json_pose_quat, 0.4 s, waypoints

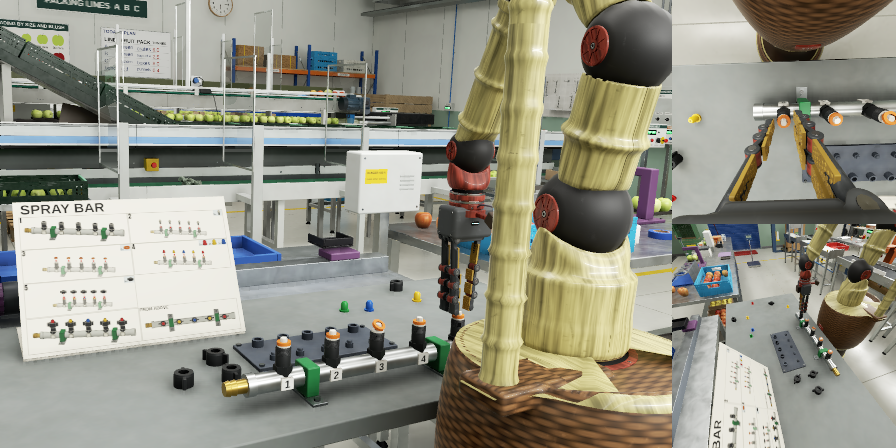R 343 -63 977, 0 0 -100, 0 100 0, 31. Base. Camera -601 763 1337, 85 -50 -18, -50 -87 4
{"arm": {"position": [0.343, -0.063, 0.977], "rotation": [0.000, 0.002, -1.000, 0.001], "gripper": 0.031}, "base": [0.000, 0.000, 0.000]}

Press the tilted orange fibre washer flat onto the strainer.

{"arm": {"position": [0.341, -0.006, 1.007], "rotation": [0.000, 0.278, -0.960, -0.001], "gripper": 0.015}}
